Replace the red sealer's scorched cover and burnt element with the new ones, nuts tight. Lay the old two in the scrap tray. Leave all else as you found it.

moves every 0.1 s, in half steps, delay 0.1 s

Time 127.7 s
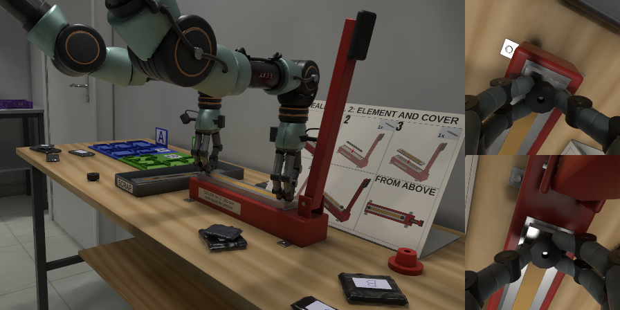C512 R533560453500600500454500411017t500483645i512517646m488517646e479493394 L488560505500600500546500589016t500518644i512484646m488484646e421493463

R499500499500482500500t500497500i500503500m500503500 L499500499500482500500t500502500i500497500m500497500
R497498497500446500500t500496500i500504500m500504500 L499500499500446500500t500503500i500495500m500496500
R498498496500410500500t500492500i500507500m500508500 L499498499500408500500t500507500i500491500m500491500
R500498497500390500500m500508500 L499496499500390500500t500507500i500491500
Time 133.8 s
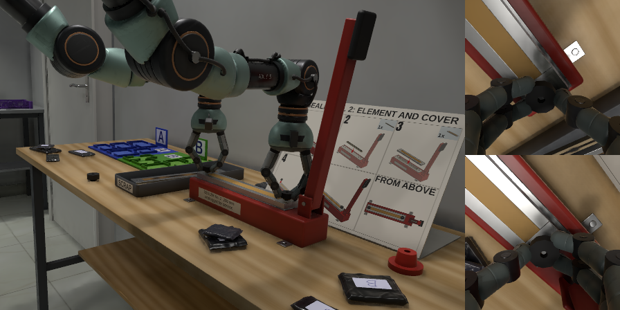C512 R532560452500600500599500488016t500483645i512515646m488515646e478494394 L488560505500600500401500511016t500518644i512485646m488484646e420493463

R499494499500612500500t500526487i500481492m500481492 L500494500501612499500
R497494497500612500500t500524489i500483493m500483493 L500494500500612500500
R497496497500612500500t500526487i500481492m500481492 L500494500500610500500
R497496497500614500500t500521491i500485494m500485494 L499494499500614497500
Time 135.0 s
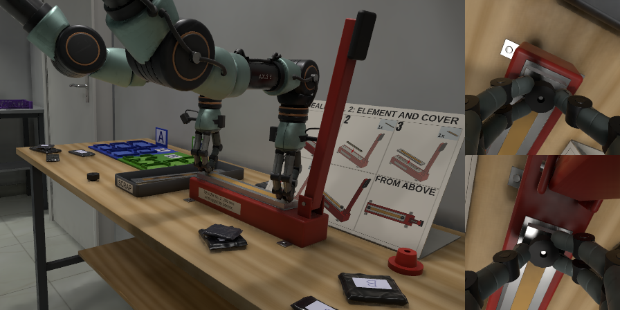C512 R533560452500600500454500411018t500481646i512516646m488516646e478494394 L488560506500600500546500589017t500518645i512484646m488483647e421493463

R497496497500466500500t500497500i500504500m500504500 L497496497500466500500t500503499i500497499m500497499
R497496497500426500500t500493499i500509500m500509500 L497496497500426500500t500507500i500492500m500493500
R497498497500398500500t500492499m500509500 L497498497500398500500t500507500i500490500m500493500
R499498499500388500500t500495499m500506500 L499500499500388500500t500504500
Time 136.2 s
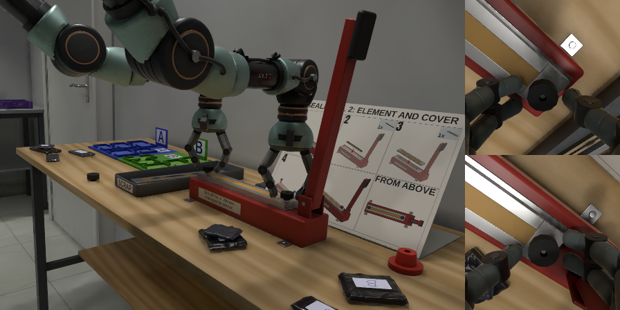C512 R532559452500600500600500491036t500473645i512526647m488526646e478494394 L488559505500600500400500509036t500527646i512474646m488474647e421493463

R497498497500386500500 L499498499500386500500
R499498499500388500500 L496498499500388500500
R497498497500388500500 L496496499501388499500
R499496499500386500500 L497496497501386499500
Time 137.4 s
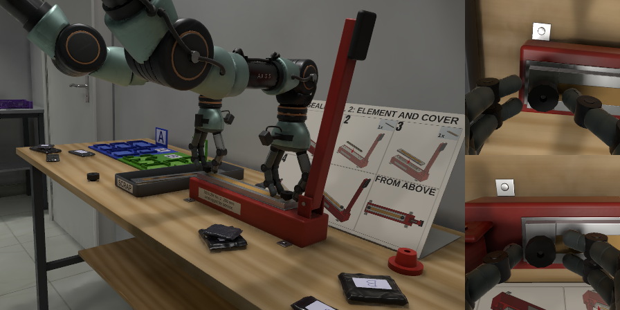C512 R532559452500600500419500558035t500473645i512526647m488526646e478494394 L488559505499600500582500442035t500527646i512474646m488474647e421493463

R500498497500388500500i500495500 L499496499500388500500t500494500m500505500
R499498499500388500500t500505500i500495500m500495500 L497498500500388500500t500494500i500505500m500505500
R496496499500412500500t500499500i500495500m500496500 L497498500500412500500t500499500i500504500m500505500
R496496499500454500500t500499500i500495500m500496500 L496498499500454500500i500504500m500505500
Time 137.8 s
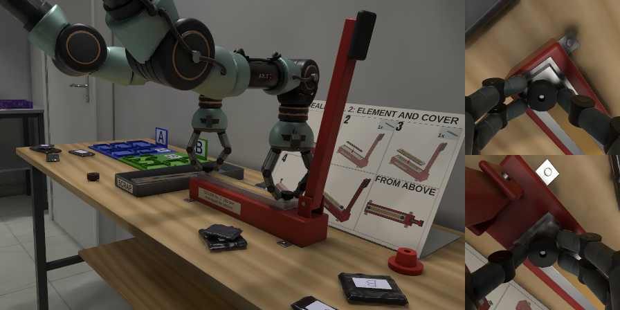C512 R533559452500600500401500489025t500478645i512521647m488521646e478494394 L488559505500600499599500511024t500521646i512479646m488480647e421493463

Ri500495500m500495500 Li500505500m500506500
Ri500495500 Lm500500499
R499498499i500494500m500495500 Li500505500
R499498499500526500500i500500499m500498500 L499498499500526500500i500505500m500499499
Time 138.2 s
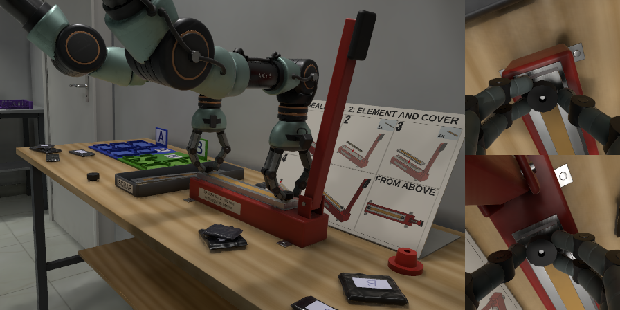C512 R532559452500600500405500469021t500477646i512515647m488516647e478494394 L488559505500600499595500531021t500522646i512484647m488483647e421493463

R499498499500570500500t500509497i500493497m500494498 L499498499500570500500t500493498i500503499m500505499
R500498500500602500500t500519493i500486494m500488495 L499498499501602499500t500484494i500509496m500512497
R500498500500612500500t500526488i500480491m500481491 L500498497501612499500t500477490i500515493m500517494
R499496499501614499500i500480491m500481491 L497498497500614500500t500475488i500517492m500519492
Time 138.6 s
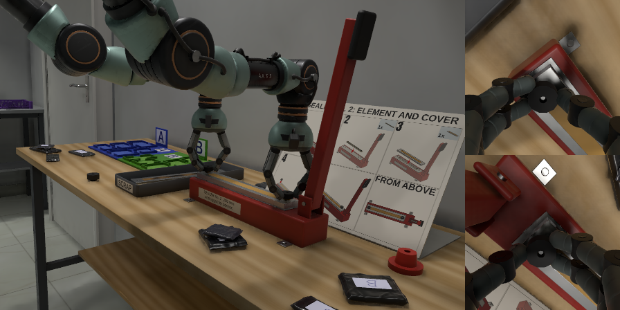C512 R533560452500600500403500523017t500480645i512514646m488514646e479493394 L488559505500600500597500477018t500520646i512486646m488484646e421493463

R497496497501612499500 L497496497500612500500t500474487i500518491m500521491
R497496497500614500500t500521491i500482492m500483493 L496496499500614500500t500477489i500516493m500519492
R497496497500614500500t500523489i500480491m500481491 L496496499501614499500t500475487i500517492m500521491
R497496497500614500500 L496496499501614499500t500475488
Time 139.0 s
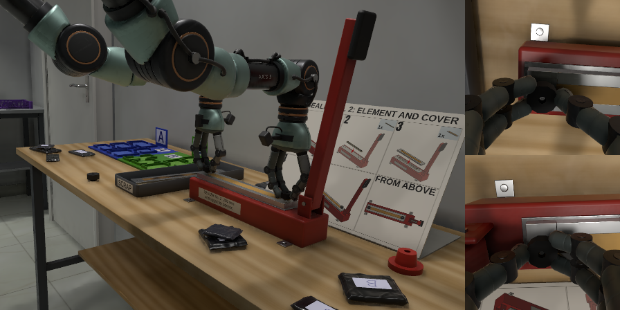C512 R533560452500600500452500588016t500481644i512514646m488514646e478494393 L488560505499600500548500412016t500519645i512487646m488484646e421493463

R497496497500612500500 L496496499500612500500
R497496497500614500500 L496496499500614500500
R497496497500614500500t500520491i500482492m500483492 L497496500500614500500
R497496497500614500500t500523489i500480491m500481491 L496496502500614500500
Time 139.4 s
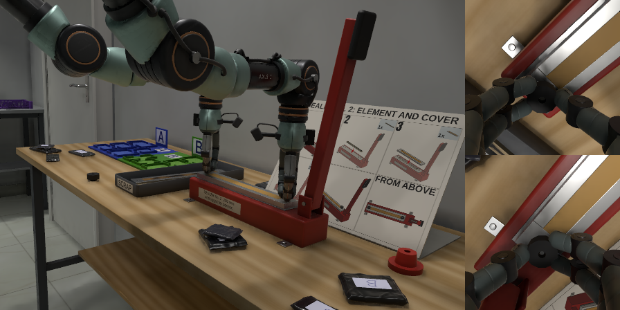C512 R533560452500600500532500595016t500481644i512514646m488514646e478494393 L488560505500600500467500405016t500519645i512487646m488484646e421493463

R497496497500614500500 L496496502500614500500
R497496497499614501500 L496496502500614500500
R497496497499614501500 L496496502501614499500
R496496499500612500500 L496496502500612497500
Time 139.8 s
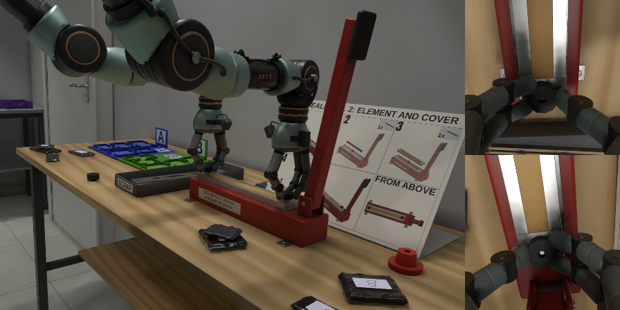C512 R533560452500600500588500548016t500481644i512514646m488514646e478494394 L488560505499600500412500452016t500519645i512487646m488484646e421493463

R496496499500612500500 L497496503500612500500
R496496499500612500500 L499496501500612500500
R496496499500614500500 L499496501500612500500
R496496499500614500500 L499496501500614500500
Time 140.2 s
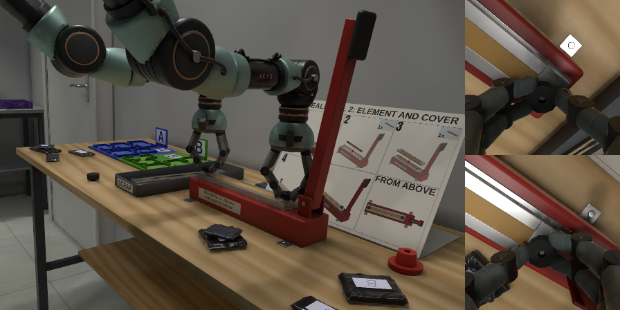C512 R533560452500600500595500468016t500481644i512514646m488514646e478494394 L488560505500600500405500532016t500519645i512487646m488484646e421493463

R496496499500610500500 L499496501501612499500
R496496499500614500500 L499496501501614499500
R496496499500612500500 L500496500501612499500
R496498499501612501500 L500496500500614500500
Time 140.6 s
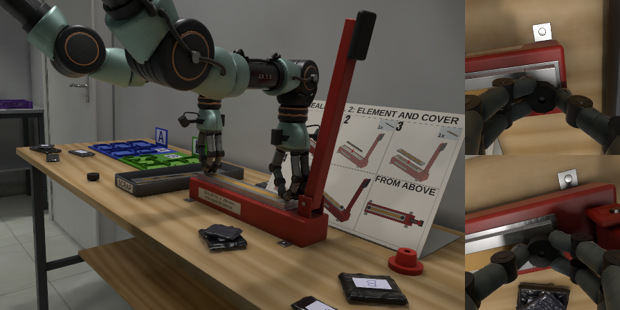C512 R533560452500600500539500408016t500481644i512514646m488514646e478494394 L488560505500600500461500592016t500518645i512487646m488484646e420493463

R496496499501612501500 L500496500500612500500
R497496500500594500500 L500496500500592500500
R497498500500554500500 L499496499501554499500
R497496500500522500500t500512495i500490496m500490496 L499496499501524499500t500487495i500509497m500511496
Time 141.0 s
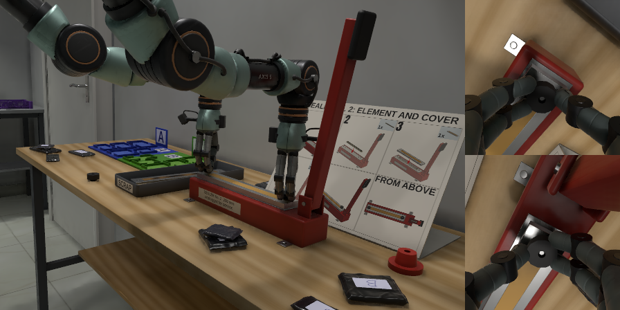C512 R533560452500600500458500409016t500481644i512514646m488514646e478494394 L488560505499600499541501591016t500518645i512486646m488484646e421493463

R497496500500502500500t500499500i500499500m500499500 L499496499500502500500t500499500i500501500m500501500
R497498500500492500500t500498500i500501500m500501500 L499496499500492500500t500501500i500499500m500499500
R497498500501490499500t500498500i500502500m500503500 L499498499500488500500t500503500i500497500m500498500
R497498500501466499500t500497500i500503500m500503500 L499498499500466500500t500503499i500496499m500497499
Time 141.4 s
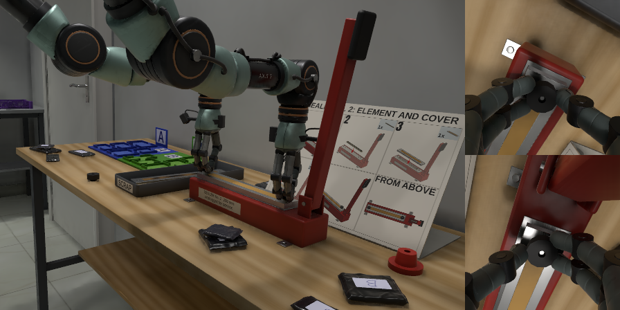C512 R533560452500600500457500410020t500478645i512516647m488515646e478494394 L488560505500600500543500590020t500520646i512485646m488482647e421493463

R499498499500426500500t500493501i500510500m500510500 L499498499500426500500t500507500i500490500m500493500
R499498499500398500500i500511500m500511500 L499498499500398500500t500506500i500489500m500493500
R500498497500388500500t500497501m500510500 L499498499500388500500t500504500i500490500
R498498496500386500500i500503500m500504500 L497498497500386500500t500501500i500496500
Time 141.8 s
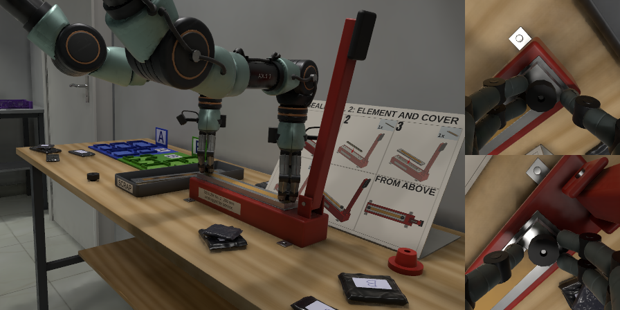C512 R533560452500600500512500401035t500472645i512525647m488524646e478494394 L488560505500600500488500599034t500527645i512475646m488476646e421493463

R498496496500386500500 L497496497500386500500i500500501
R497498497500388500500m500499500 L497496497500388500500
R497498497500388500500 L497498497500388500500i500501500
R499498499500388500500 L497500497500388500500
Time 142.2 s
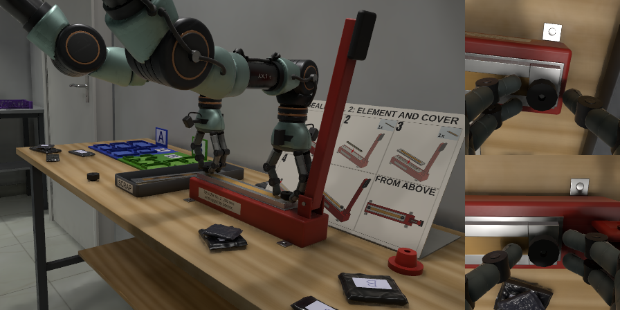C512 R532560452500600500576500435036t500473646i512526647m488526646e478494394 L488559505500600500424500565036t500527645i512473647m488474646e421493463

R499498499500388500500 L499498499500388500500
R499496499500386500500 L499496499500388500500
R497496497500388500500 L497496497500390500500
R497496497500388500500 L496498499500388500500
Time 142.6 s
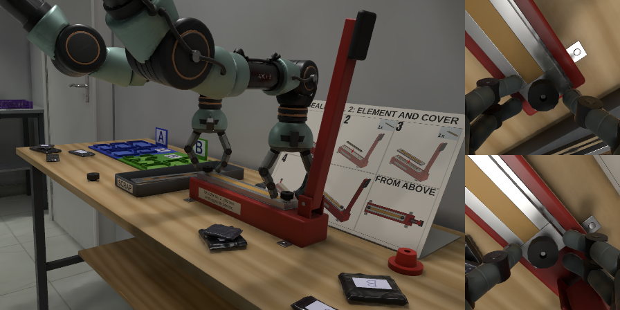C512 R533560452500600500597500523036t500473646i512526647m488526646e478494394 L488560505500600500403500477036t500527645i512474646m488474646e421493463

R497498497500388500500 L496498499500388500500
R499498499500386500500 L499498499500386500500
R499498499500386500500 L499498499500386500500
R500498497500388500500 L499498499500386500500
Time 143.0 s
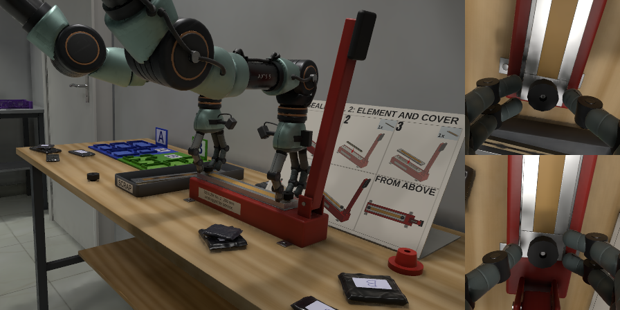C512 R532560452500600500549500587036t500473646i512526647m488526646e478494394 L488560505500600500451500413036t500527645i512474646m488474646e421493463

R498498496500388500500 L497496497500386500500
R497498497500386500500 L497496497500388500500
R499496499500388500500 L497498497500390500500
R499496499500386500500 L499498499500386500500
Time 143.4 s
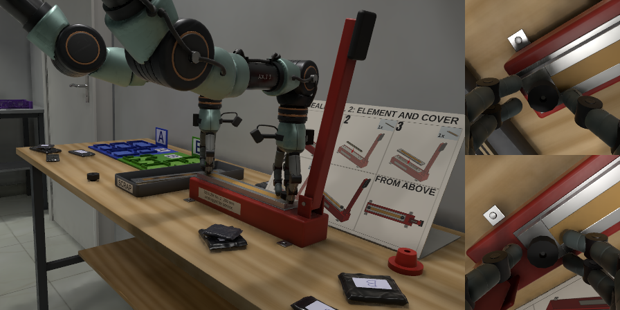C512 R533560452500600500468500595036t500473646i512526647m488526646e478494394 L488560505500600500532500405036t500527645i512474646m488474646e421493463

R499496499500388500500 L497498500500386500500
R500498497500388500500t500505500i500495500m500496500 L499496499500388500500t500496500i500504500m500504500
R500498497500388500500 L497498497500388500500
R497498497500388500500t500505500i500495500m500496500 L497498497500388500500t500496500i500504500m500504500
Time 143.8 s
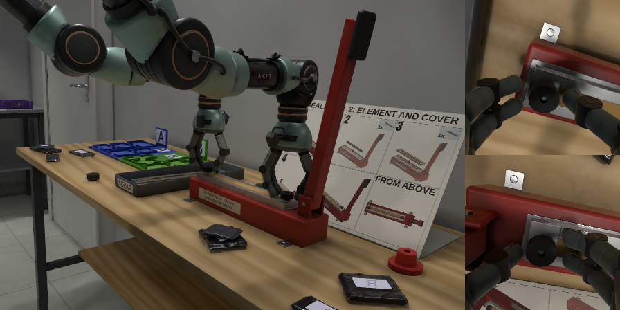C512 R533560452500600500413500549034t500474646i512525647m488525646e478494394 L488560505500600500587500451035t500526645i512474646m488475646e421493463

R497498497500388500500t500505500i500495500m500496500 L497498497500388500500t500496500i500504500m500504500
R496498499500414500500t500503500i500495500m500496500 L499496499500414500500t500496500i500504500m500504500
R496498499500456500500t500501500i500495500m500496501 L499498499500458500500t500496500i500504500m500504500
Ri500495500m500496501 L497498500500488500500t500496500i500504500m500504500
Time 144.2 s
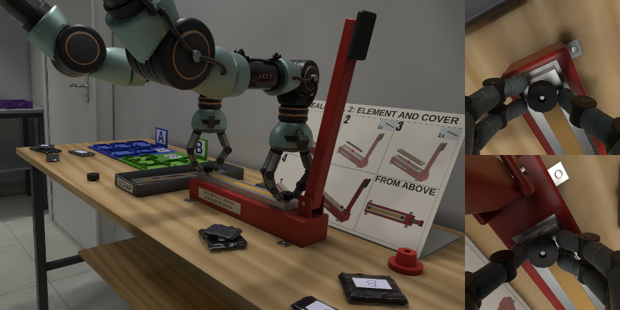C512 R533560452500600500404500471023t500479646i512518647m488520646e478494394 L488560505500600500596500529024t500521645i512480646m488480646e421493463

Ri500495500m500495500 Lt500501500i500504500m500504500
Ri500499500m500494500 L496496499t500501500i500504500m500499500
Rt500500499m500494499 Li500504500m500499500
Rt500506498i500495498m500497499 Li500505500
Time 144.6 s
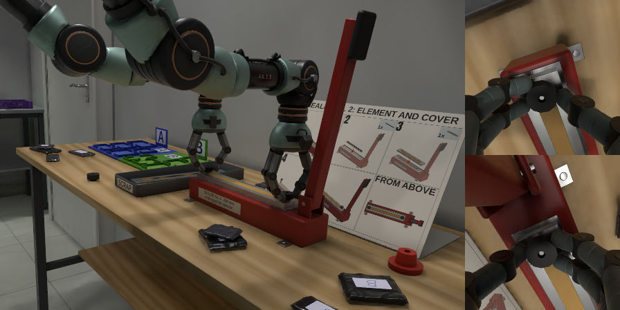C512 R532560452500600500405500469021t500478646i512516647m488516647e478494394 L488560505500600500595500530022t500521646i512483646m488482647e421493463

Rt500516494i500488496m500491496 L499498499t500498500i500501500m500501500
Rt500522492i500484494m500487494 Lt500491497i500505498m500507498
R500498500t500520492m500486494 Lt500487495i500509496m500510497
hold
Ri500485494 Lt500486495i500511496m500511497
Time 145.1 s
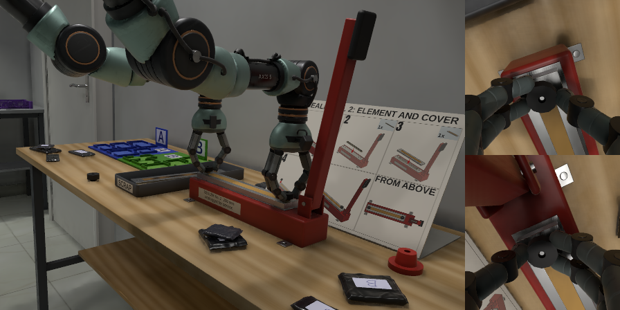C512 R533560452500600500405500470017t500481645i512514647m488514646e479493394 L488560505500600500595500530018t500519645i512485646m488483646e421493463

Rt500521491i500483493m500484493 Lt500484494i500512495m500512496
Rt500523489i500481492m500483492 Lt500483493i500513495m500513495
R499498499500508500500t500526488i500479491m500481491 L497496497500508500500t500482493i500514495m500514495
R499498499500546500500 L497496497500546500500
R499496499501588499500t500525488 L497498497500588500500
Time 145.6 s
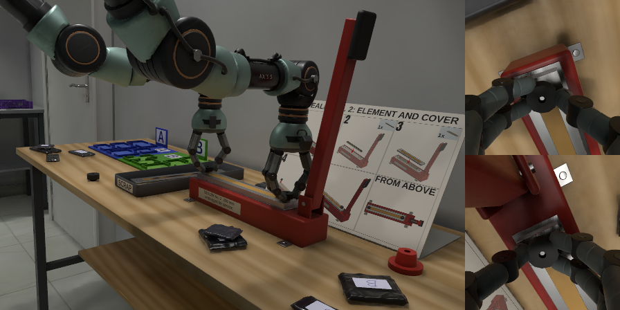C512 R533560452500600499403500476016t500481645i512514646m488514646e479493394 L488560505500600500597500524017t500519645i512486646m488483646e421493463

R499496499501608499500 L499498499500608500500
R499498499500614500500 L497498497500612500500
R499498499500616500500t500523490i500481492m500483493 L497498497501614499500t500481492i500515494m500514495
R499498499500612500500t500525488i500479491m500481491 L496498499501612499500t500478490i500517492m500516493
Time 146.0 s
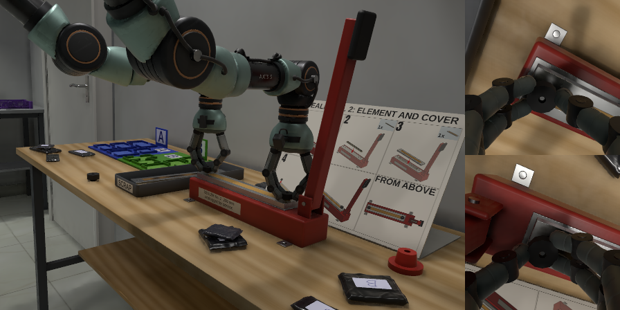C512 R533560452500600500415500552016t500481645i512514646m488514646e479493394 L488560505500600500586500448017t500519645i512486646m488484646e421492463

R499498499500612500500 L496498499500614500500t500476489i500518492m500518493
R499498499500614500500 L496498499500614500500t500475488i500519491m500519492
R499498499499616499500 L497496500500614500500
R499498499499612499500 L497498500500612500500
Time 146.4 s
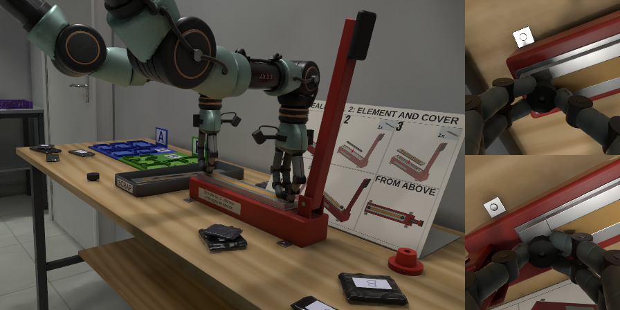C512 R533560452499600500482500598016t500481645i512514646m488514646e479493394 L488560505500600500518500402016t500518645i512486646m488484646e421493463

R499498499500610500500 L497498500500612500500
R499498499501614499500 L497496500500614500500
R499498499500612500500 L496496502500612500500
R499498499500612500500 L496498502501612499500
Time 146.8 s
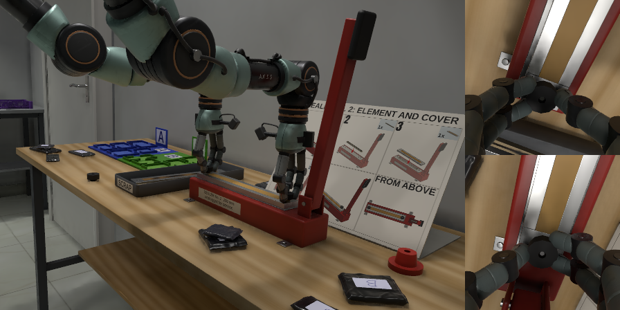C512 R533560452500600500568500573016t500481645i512514646m488514646e479493394 L488560505500600500432500427016t500518645i512486646m488484646e421493463

R499498499500614500500 L497498500501612499500
R499498499499612499500 L499496501500612500500
R499498499500612500500 L499498501500612500500
R499498499500614500500t500523490i500481492m500483493 L499498501500616500500t500478490i500517493m500516494
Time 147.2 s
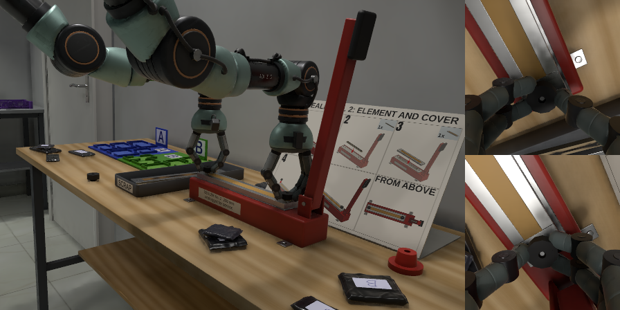C512 R533560452500600500600500498016t500481645i512514646m488514646e479493394 L488560505500600500400500502016t500518645i512486646m488484646e421493463

R499498499500612500500t500525488i500480491m500481492 L499496501501612499500t500475488i500519491m500518492
R497498500500612500500 L499498501500612500500
R497498500500612500500m500481491 L499498501500612500500
R499498499500614500500 L500496500501612499500
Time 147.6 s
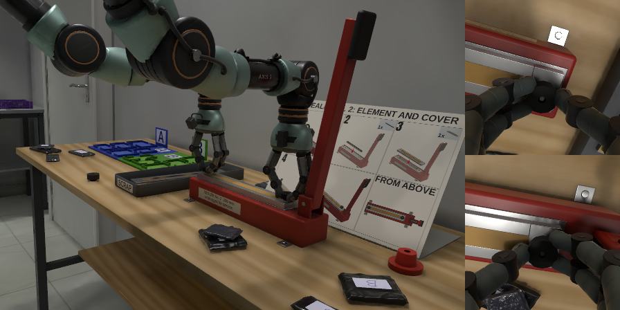C512 R533560452500600500573500431016t500481645i512514646m488514646e479493394 L488560505500600500427500569016t500518645i512486646m488484646e421493463

R499498499500612500500 L500498500501612499500
R499498499500612500500 L500498500500614500500
R499498499500612500500 L500496500500612500500
R499498499500606500500t500522490i500481492m500483493 L499498499500606500500
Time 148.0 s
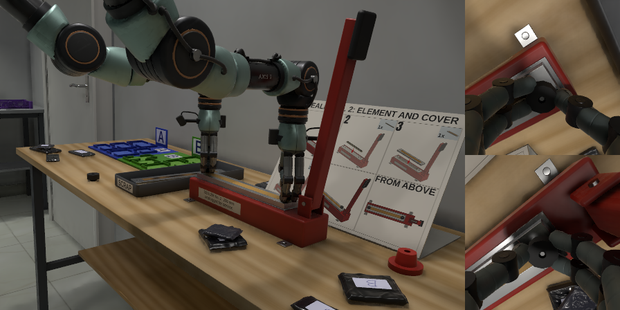C512 R533560452500600500499500400016t500481645i512514646m488514646e479493394 L488560505500600500502500600016t500518645i512486646m488484646e421493463

R499498499500576500500t500525488i500479491m500481491 L499498499501576499500
R499498499500540500500t500519492i500484494m500485494 L499498499501540499500t500481492i500515494m500514495
R499498499500510500500t500507498i500494498m500495498 L499498499500510500500t500493498i500505499m500505499
R499498499500496500500t500499500i500501500m500501500 L499498499500496500500t500501500i500499500m500499500
